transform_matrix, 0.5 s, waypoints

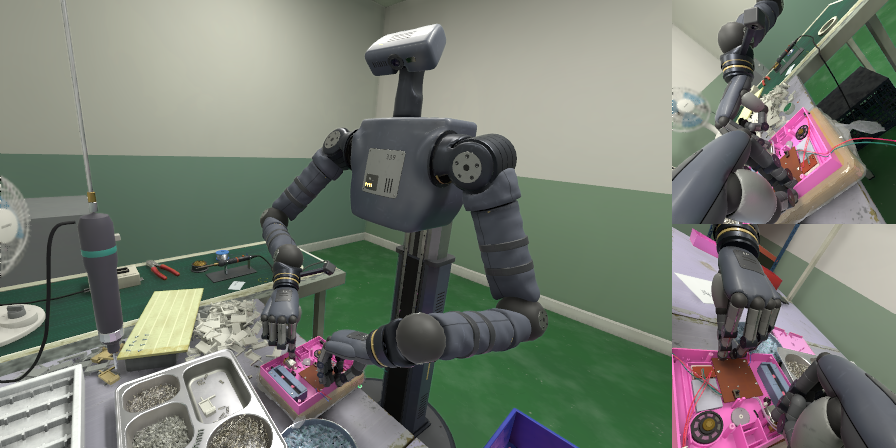R 416 71 59, 13 31 -94, 59 74 32, 0, tips 21 44 80, 18 44 123, 6 43 74, -10 40 66, -22 38 60. L 371 174 54, 18 -22 -96, -10 96 -25, 0, tips 15 -39 124, 21 -51 126, 4 -52 126, -13 -47 121, -28 -49 109. Camera 702 551 497, -60 -75 -26, -79 61 6
right matrix: -0.796 0.592 0.127 0.416 0.599 0.738 0.311 0.071 0.091 0.323 -0.942 0.059; gripper: 0.000; thumb: 0.021 0.044 0.080; index: 0.018 0.044 0.123; middle: 0.006 0.043 0.074; ring: -0.010 0.040 0.066; little: -0.022 0.038 0.060
left matrix: -0.978 -0.105 0.182 0.371 -0.145 0.964 -0.225 0.174 -0.152 -0.246 -0.957 0.054; gripper: 0.000; thumb: 0.015 -0.039 0.124; index: 0.021 -0.051 0.126; middle: 0.004 -0.052 0.126; ring: -0.013 -0.047 0.121; little: -0.028 -0.049 0.109

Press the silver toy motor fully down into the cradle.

right matrix: -0.796 0.592 0.126 0.416 0.598 0.739 0.311 0.071 0.091 0.323 -0.942 0.055; index: 0.017 0.048 0.125; middle: 0.006 0.043 0.075
left matrix: -0.978 -0.106 0.182 0.371 -0.146 0.963 -0.225 0.174 -0.151 -0.246 -0.957 0.054; thumb: 0.017 -0.052 0.120; index: 0.020 -0.045 0.124; middle: 0.004 -0.047 0.123; ring: -0.013 -0.047 0.122; little: -0.027 -0.049 0.109
